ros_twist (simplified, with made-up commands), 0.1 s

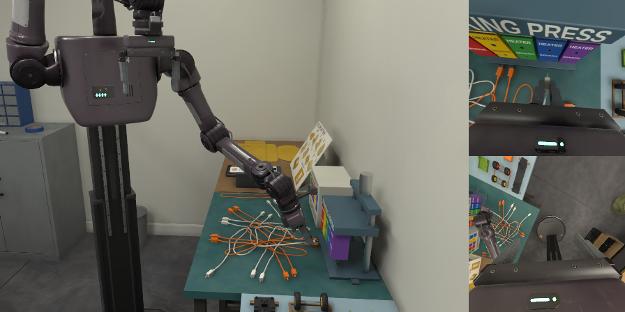R 442 36 591, 0 0 -100, 0 -100 0, 110. L 492 508 87, 26 43 -87, 86 -51 0, 11. Base. Camera 1366 -211 706, -85 44 -29, 45 89 0

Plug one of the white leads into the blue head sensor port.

right_twist: {linear: {x: 0.000, y: 0.000, z: 0.000}, angular: {x: 0.00, y: 0.00, z: 0.00}}
right_gripper: {position: 0.110}
left_twist: {linear: {x: 0.027, y: 0.052, z: 0.001}, angular: {x: 0.00, y: 0.00, z: 0.00}}
left_gripper: {position: 0.000}
cmd_vel: {linear: {x: 0.000, y: 0.000}, angular: {z: 0.00}}
